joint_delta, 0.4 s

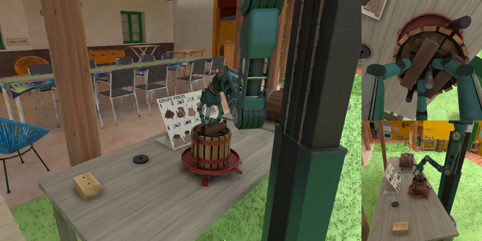R joints 90 -3 119 27 -79 146, 137 -340 230, 6 -8 -100, -62 78 -10, 48, tips 0 -33 153, 28 16 152, -27 16 152. Torso joints 836. Base. Camera 370 700 619, -9 -94 -34, -99 10 -1

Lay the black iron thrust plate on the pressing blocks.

R497516539494451528500t500500500i500500500m501500500 B500500500
